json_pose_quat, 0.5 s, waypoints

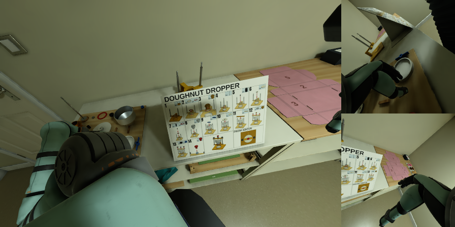R 404 10 372, 0 0 -100, 100 0 0, 81, tips 13 -10 103, 18 89 104, 3 90 105. L 4 509 54, -1 0 -100, -98 21 1, 22, tips 13 -22 105, 18 -56 105, 4 -56 105. Base. Head 52 41. Camera 127 68 531, 34 59 -73, 78 -61 -13
{"right": {"position": [0.404, 0.010, 0.372], "rotation": [0.001, 0.707, 0.707, 0.001], "gripper": 0.081, "thumb": [0.013, -0.010, 0.103], "index": [0.018, 0.089, 0.104], "middle": [0.003, 0.090, 0.105]}, "left": {"position": [0.004, 0.509, 0.054], "rotation": [0.001, 0.630, -0.776, -0.002], "gripper": 0.022, "thumb": [0.013, -0.022, 0.105], "index": [0.018, -0.056, 0.105], "middle": [0.004, -0.056, 0.105]}, "base": [0.000, 0.000, 0.000], "head": [0.910, 0.723]}

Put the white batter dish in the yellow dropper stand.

{"right": {"position": [0.405, 0.010, 0.372]}, "left": {"position": [0.018, 0.502, 0.058], "rotation": [-0.003, 0.590, -0.807, 0.001], "index": [0.018, -0.056, 0.106]}}
